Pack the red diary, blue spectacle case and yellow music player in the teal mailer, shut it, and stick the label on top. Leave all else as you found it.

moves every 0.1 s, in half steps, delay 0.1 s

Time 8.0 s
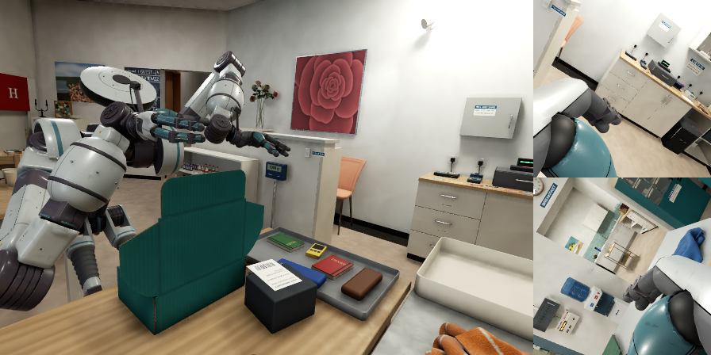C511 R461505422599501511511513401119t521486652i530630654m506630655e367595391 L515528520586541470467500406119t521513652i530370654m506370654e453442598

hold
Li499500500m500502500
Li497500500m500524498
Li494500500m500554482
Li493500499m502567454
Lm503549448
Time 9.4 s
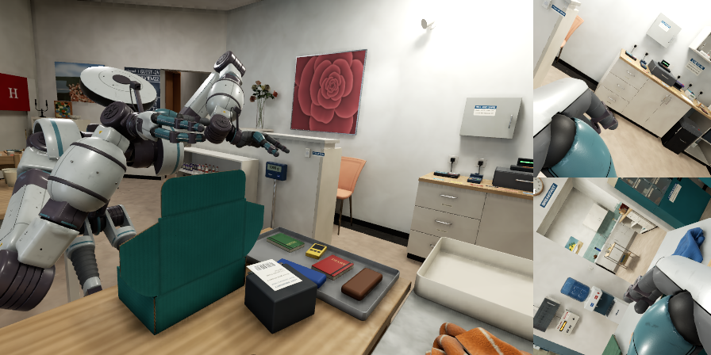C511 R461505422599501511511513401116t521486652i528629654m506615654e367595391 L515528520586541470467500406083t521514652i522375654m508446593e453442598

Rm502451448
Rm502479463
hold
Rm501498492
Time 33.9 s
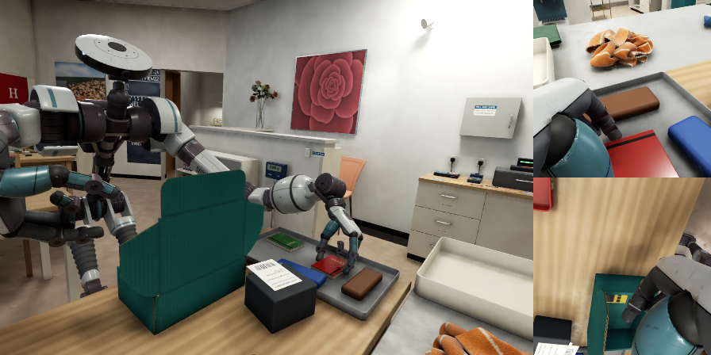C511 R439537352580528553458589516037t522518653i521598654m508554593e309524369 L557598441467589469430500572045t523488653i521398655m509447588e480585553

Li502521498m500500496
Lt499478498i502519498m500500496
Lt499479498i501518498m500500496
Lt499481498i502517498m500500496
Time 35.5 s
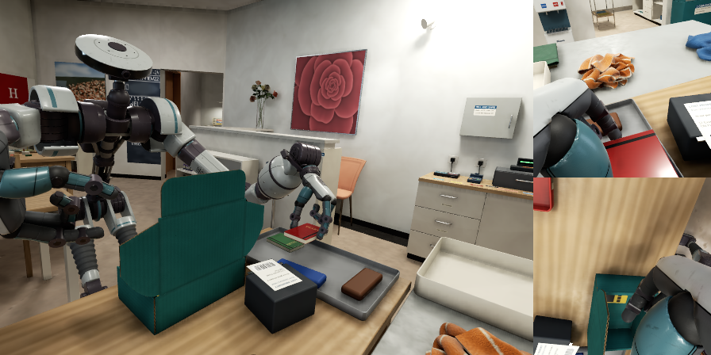C511 R439537352580528553458589516037t522518653i521598654m508554593e309524369 L529573442470589467428501569046t522487653i522397655m509444579e478589558

L389498527
L387498520501498501500
L386498510
L388500490500498503500
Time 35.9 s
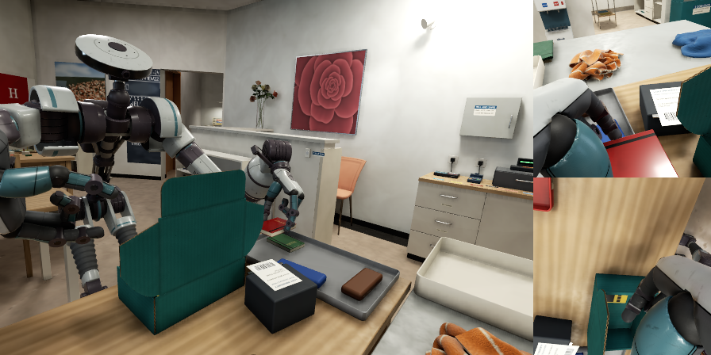C511 R439537352580528553458589516037t522518653i521598654m508554593e309524369 L506572446471589466426501567046t522487653i522397655m509444579e471597563

L393502468
L402502443501498501500
L414502425501498501500
L424502414
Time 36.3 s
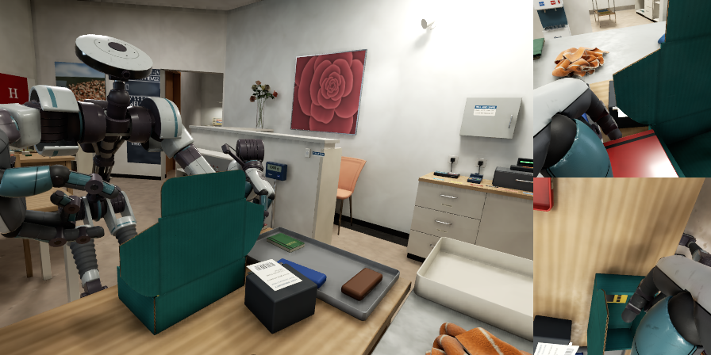C511 R439537352580528553458589516037t522518653i522598654m508554593e309524369 L487572436471589466425501566046t522487653i522397655m509444579e465601555

L428504410
L431504413500498500500
L434510418
L444512431
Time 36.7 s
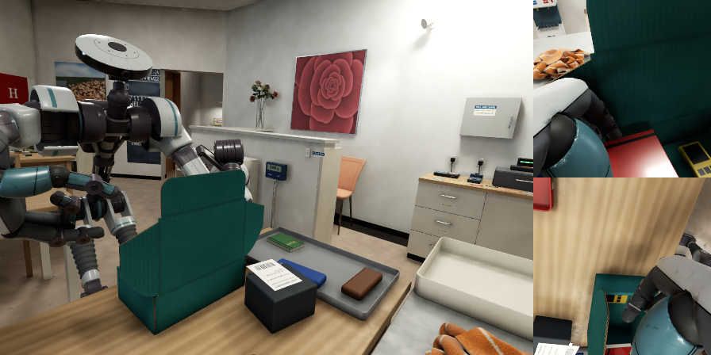C511 R439537352580528553458589516037t522518653i521598654m508554593e309524369 L473573419471589466424500565046t522487653i522397655m509444579e460602539

L458512449
L474510470t502484499i500514499
L490506488
hold
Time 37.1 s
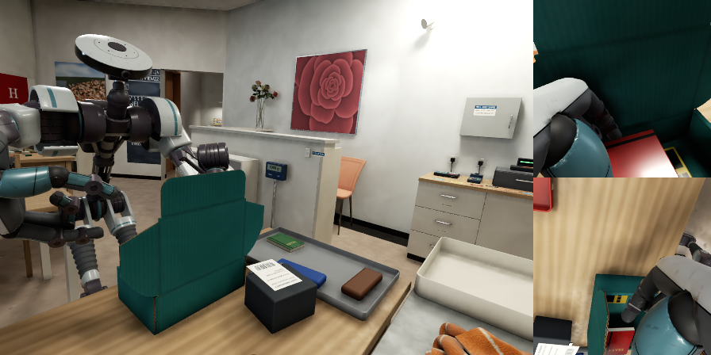C511 R439538352580528553458589516037t522518653i521598654m508554593e309524369 L466576411471589466424500565046t523487653i521398654m509444579e457602533

hold
hold
L500514503
L502532504
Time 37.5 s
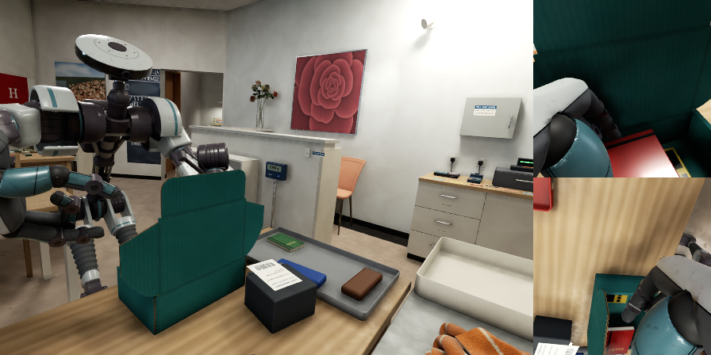C511 R439537352580528553458589516037t522518653i521598654m508554593e309524369 L467576411471589466424500565046t523487653i520398654m509444579e457602533

L503556503t501485499i502513499
L503568503
L501576501
L500570500
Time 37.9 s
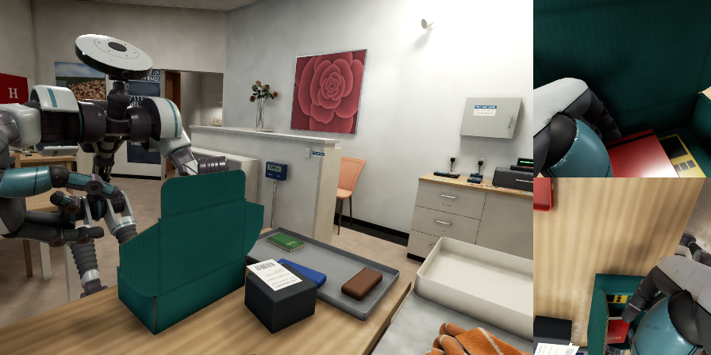C511 R439538352580528553458589516037t522518653i521598654m508554593e309524369 L467589412471589466424500565046t523487653i521397654m509444579e453608540

L500556500500498500500
L500538500t500489500i501510500
L500520500t500496500i500503500
L500512500t500501500i500499500
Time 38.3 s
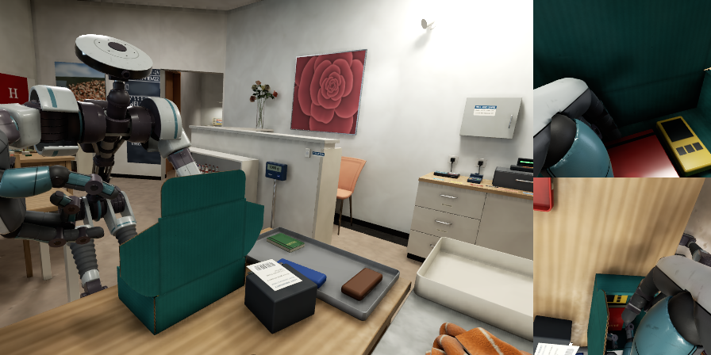C511 R439537352580528553458589516037t522518653i521598654m508554593e309524369 L467598412471589466424500565047t523488653i521397654m509444579e450611544

hold
Lt500501500
L501498501t500501500i500499500
Lt500503500i500497500
Lt500507500i501493500m500501504
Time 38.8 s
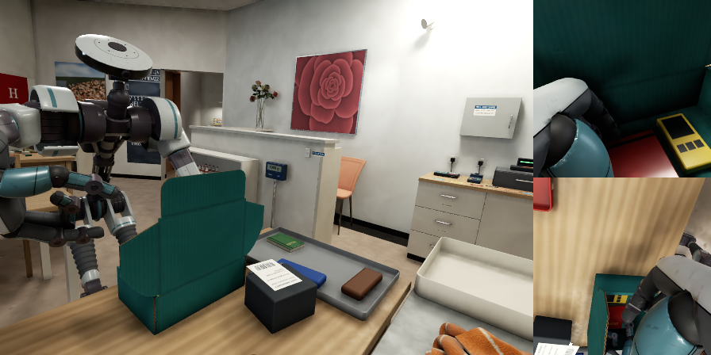C511 R439537352580528553458589516037t522518653i522598654m508554593e309524369 L467598412471589466424500565050t523490653i521395654m509444579e449611544

Lt499505500m500500507
Li501497500m500500507
L500488500m500500508
L500468500t499500500m500500506
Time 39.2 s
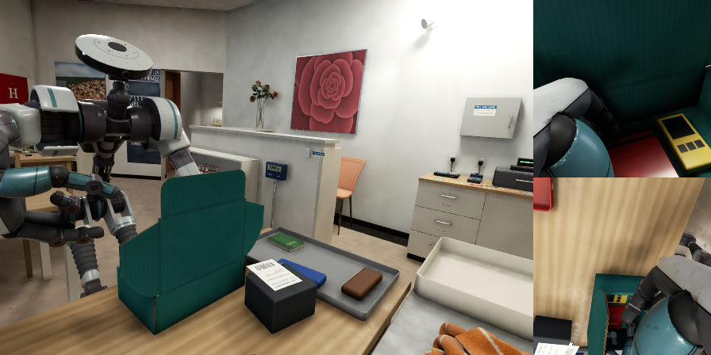C511 R439537352580528553458589516037t522518653i521598654m508554593e309524369 L467598412471589466424500565058t522495653i522389654m509445585e449611544

L500438500500502500500m500501506e526478478
L501412501500506500500e539464468
L510398512500514500500
L521402531500526500500
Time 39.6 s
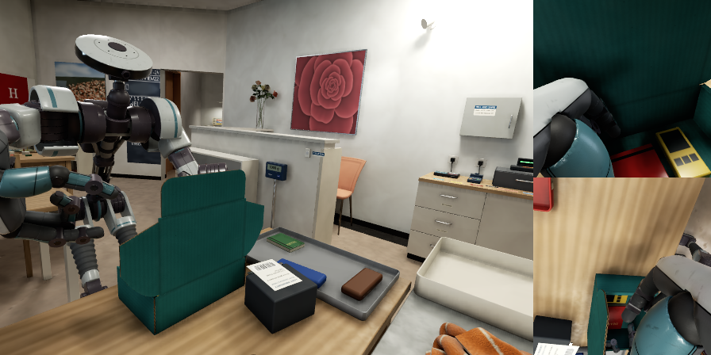C511 R439537352580528553458589516037t522518653i521598654m508554593e309524369 L467584412470589466425500567057t521495653i522389654m509446593e456605538

L535426556500534500500t500497500i500505500
L547456581500538500500t500494500i500506500
L556480597501536501500t500491500i500506500
L558488602501536501500t500491500i500506500
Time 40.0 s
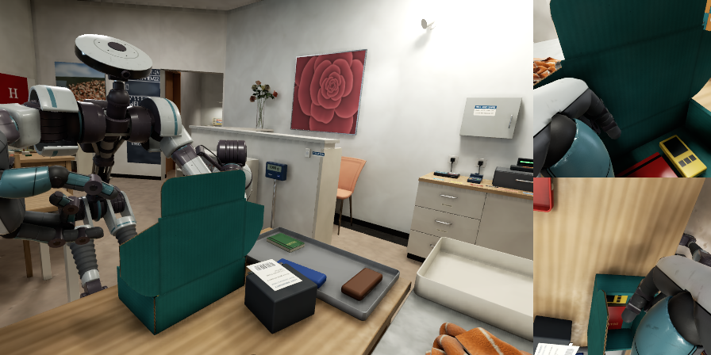C511 R439538352580528553458589516037t522518653i521598654m508554593e309524369 L474572425464590474442501582051t522491653i522394654m509446593e467598547

L558488602500536500500t500497500i500506500
L558488602500536500500t500497500
L558488602501536501500i500503500
L558490599501538501500t500492500i500508500m500500497
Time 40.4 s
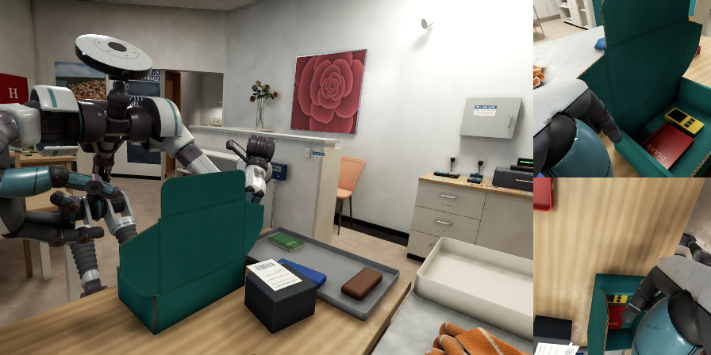C511 R439537352580528553458589516037t522518653i522598654m508554593e309524369 L485569445459590483464501593042t522485653i522400654m509446593e474593562

L562492583501538501500t500499500i499500500m499500500e529470536
L565496556501540501500m500500501
L567504517501540501500i500496500
L567514476503542500500
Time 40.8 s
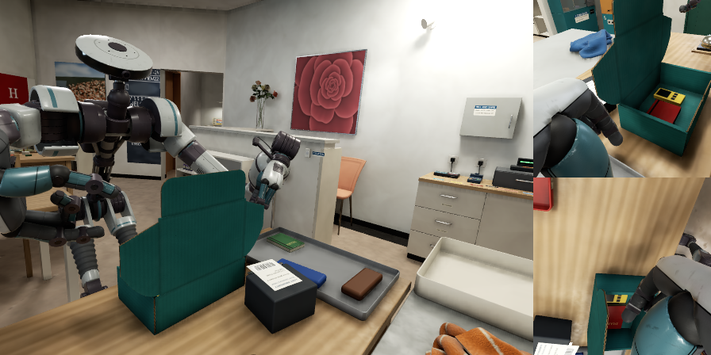C511 R439537352580528553458589516037t522518653i521598654m508554593e309524369 L498567461456590495490501600039t522483653i521401654m508446593e480587566

L566520439503540500500e546430431
L563522413501538499500e544420413
L562524405500534497500
L560526399500534497500
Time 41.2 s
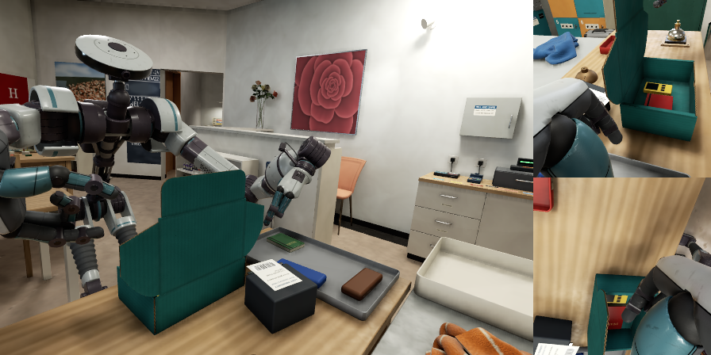C511 R439537352580528553458589516037t522518653i521598654m508554593e309524369 L511571448456589508518500598040t522484653i522401654m509446593e488572547

L557526405500532497500
L550524418500528497500
L545526432500526497500
L538532454498524496500
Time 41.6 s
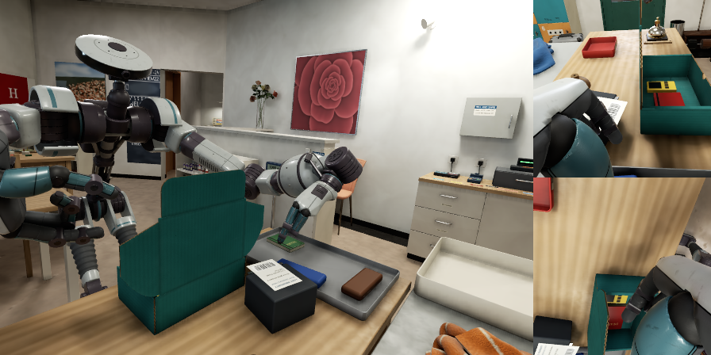C511 R439538351580528553458589516037t522518653i521598654m508554593e309524369 L522576431458589517539501592040t522484653i522401654m509446593e489554522

L532538478500520494500
L530546495500516494500
L530546498500516497500
L524546498500514497500
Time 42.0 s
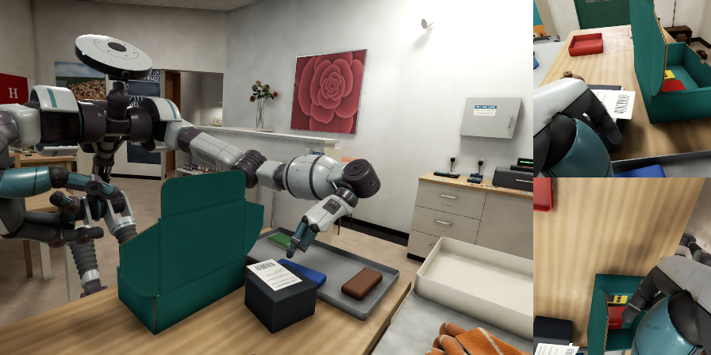C511 R439538352580528553458589516037t522518653i521598654m508554593e309524369 L528583427461589522551501586040t522484653i522401654m509446593e488544512

L513542498
L504532501501504496500
L503516503
hold
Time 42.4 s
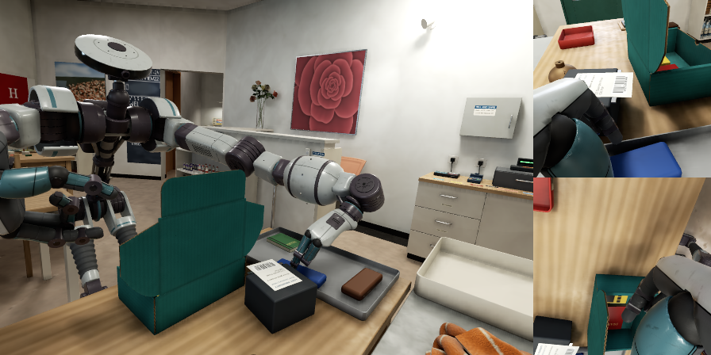C511 R439538351580528553458589516037t522518653i521598654m508554593e309524369 L531591427463590525556500583040t522484653i522401654m509446593e484531500

hold
hold
L499500499
hold
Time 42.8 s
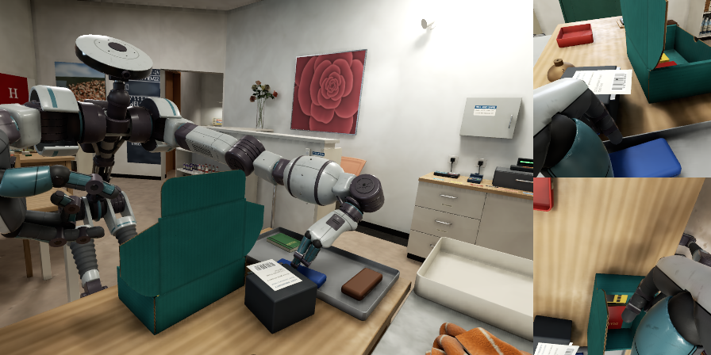C511 R439537352580528553458589516037t522518653i521598654m508554593e309524369 L532592427464590525556500583040t522484653i522401654m509446593e484532501

L503502497497500497500
L501500499493500490500
L499500501488500483500
L496500507484500479500
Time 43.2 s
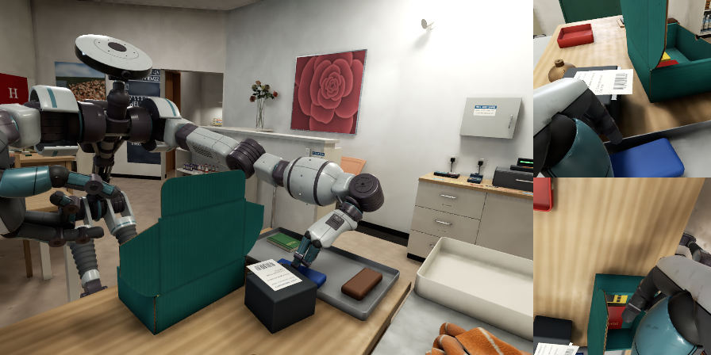C511 R439538351580528553458589516037t522518653i521598654m508554593e309524369 L532592427468592522557500582040t522484653i522401654m509446593e486543510

L494496506480500475500
L490498505478500471500
L490500505477500470500
L492500506477500470500
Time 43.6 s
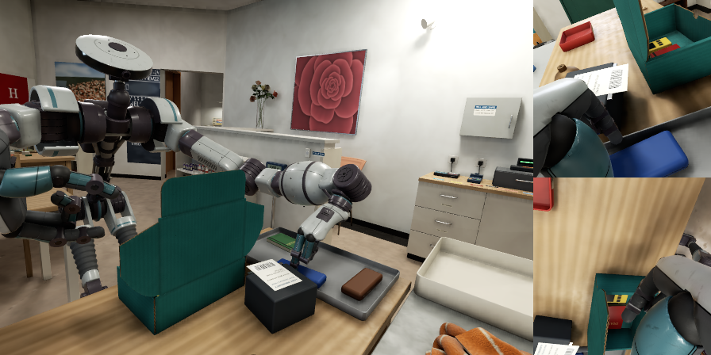C511 R439537352580528553458589516037t522518653i521598654m508554593e309524369 L531591427487599510557499582040t522484653i522401654m509446593e488560526

L493500507477498470500
L492502506478500471500
L493502504478500471500
L492502503478500468500
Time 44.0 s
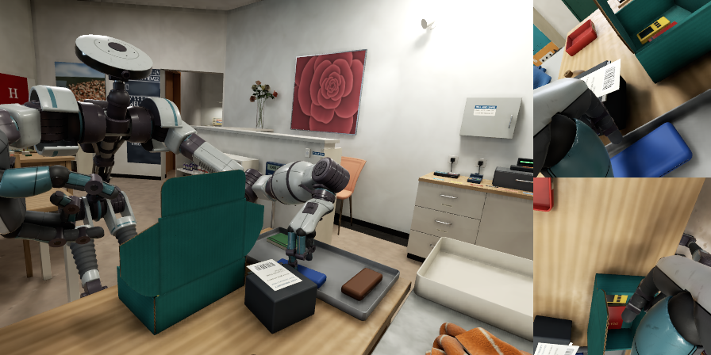C511 R439537352580528553458589516037t522518653i521598654m508554593e309524369 L531591428509599494557500582040t522484653i522401654m509446593e487571540

L493502504478500468500
L493502504478500471500
L496502504482500475500
L494504503487500482500e484530529
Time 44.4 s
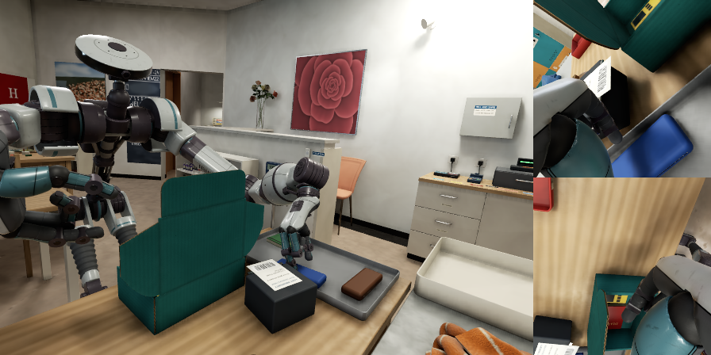C511 R439537352580528553458589516037t522518653i521598654m508554593e309524369 L530591428528594481556500583040t522484653i522401654m509446593e485577549

L499502501491502489500
hold
L500500500499500499500
hold
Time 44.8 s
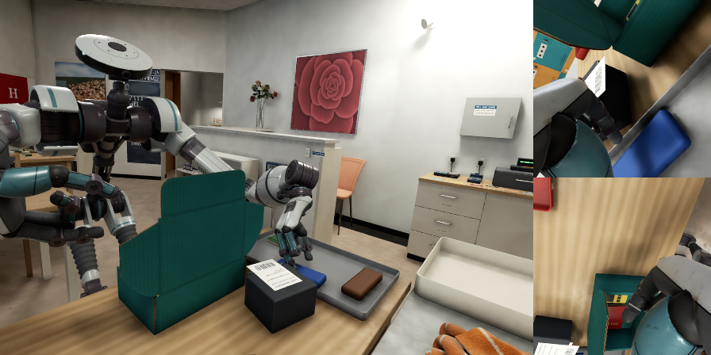C511 R439537352580528553458589516037t522518653i521598654m508554593e309524369 L530592428536590475557500582040t522484653i522401654m509446593e483581553

L500500500
hold
L501506501
L503514503500498500500
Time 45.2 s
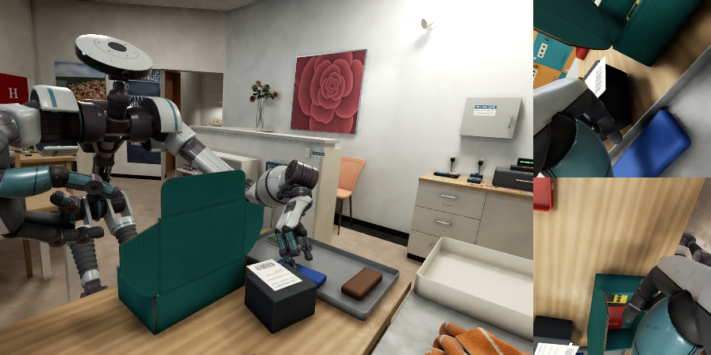C511 R439537352580528553458589516037t522518653i521598654m508554593e309524369 L530592428537590475557500582040t522484653i522401654m509446593e483581553

L503518503
L503514503
L502508504
L503506506
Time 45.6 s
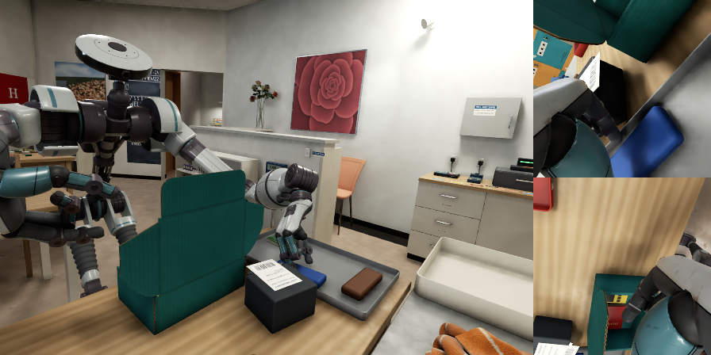C511 R439537352580528553458589516037t522518653i521598654m508554593e309524369 L531595429537590475556500583040t522484653i522400654m509446593e482583554

L504504507
L504504507
L504502504
hold
